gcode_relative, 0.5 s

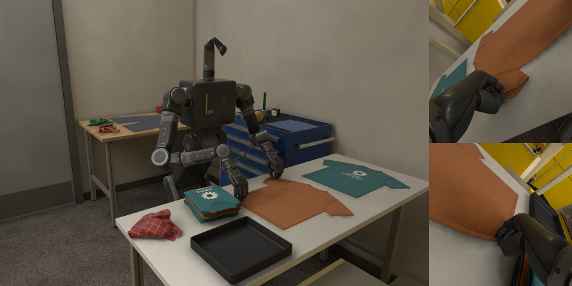R 449 -132 815, 0 0 -100, 100 2 0, 0, tips 16 50 118, 22 58 125, 4 57 123, -12 57 122, -28 59 109. L 358 171 815, 0 1 -100, -100 -2 0, 0, tips 17 -48 119, 22 -60 125, 4 -56 123, -12 -57 122, -28 -60 109. Base. Camera 1470 -1019 1482, -78 56 -29, 58 81 2

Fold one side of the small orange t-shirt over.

T1 G91 G1 X3.4 Y0.3 Z-0.3
T1 M100 (thumb) -0.1 -0.4 2.0
T1 M100 (index) -0.6 -1.1 0.7
T1 M100 (middle) 0.5 -4.0 -0.1
T1 M100 (ring) 0.0 -3.8 0.1
T1 M100 (little) 0.1 -4.0 0.0
T2 G91 G1 X2.9 Y0.6 Z-0.4
T2 M100 (thumb) 0.1 -2.7 -0.7
T2 M100 (index) -0.6 2.6 -0.7
T2 M100 (middle) 0.7 3.1 -0.1
T2 M100 (ring) 0.0 3.4 0.1
T2 M100 (little) -0.2 3.6 0.0
